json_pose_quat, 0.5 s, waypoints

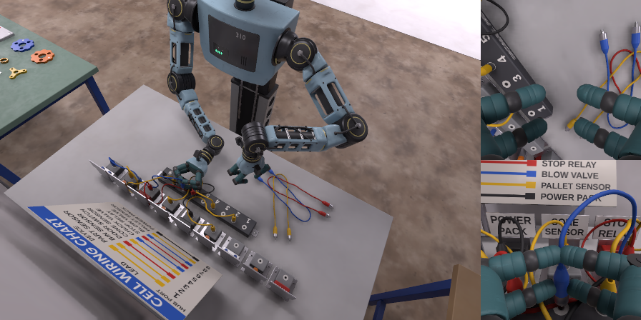R 533 56 81, 100 0 -2, 0 -100 4, 0, tips 19 -5 107, 19 5 107, -19 12 108, -19 -12 108. L 399 257 154, 0 0 -100, -86 51 0, 25, tips 19 21 110, 19 -21 109, -19 -21 109, -19 20 109. Base. Camera 807 419 930, -49 -24 -84, -52 85 6
{"right": {"position": [0.533, 0.056, 0.081], "rotation": [0.013, 0.713, 0.013, 0.701], "gripper": 0.000, "thumb": [0.019, -0.005, 0.107], "index": [0.019, 0.005, 0.107], "middle": [-0.019, 0.012, 0.108], "ring": [-0.019, -0.012, 0.108]}, "left": {"position": [0.399, 0.257, 0.154], "rotation": [0.002, 0.495, -0.869, -0.002], "gripper": 0.025, "thumb": [0.019, 0.021, 0.110], "index": [0.019, -0.021, 0.109], "middle": [-0.019, -0.021, 0.109], "ring": [-0.019, 0.020, 0.109]}, "base": [0.000, 0.000, 0.000]}

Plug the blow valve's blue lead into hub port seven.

{"right": {"position": [0.551, 0.072, 0.083], "rotation": [0.011, 0.710, 0.010, 0.704], "thumb": [0.019, 0.003, 0.100], "index": [0.019, -0.007, 0.095], "middle": [-0.019, -0.003, 0.096], "ring": [-0.019, 0.003, 0.096]}, "left": {"position": [0.397, 0.255, 0.154], "rotation": [0.001, 0.495, -0.869, -0.002], "gripper": 0.024, "index": [0.019, -0.020, 0.108], "middle": [-0.019, -0.020, 0.108], "ring": [-0.019, 0.020, 0.108]}}
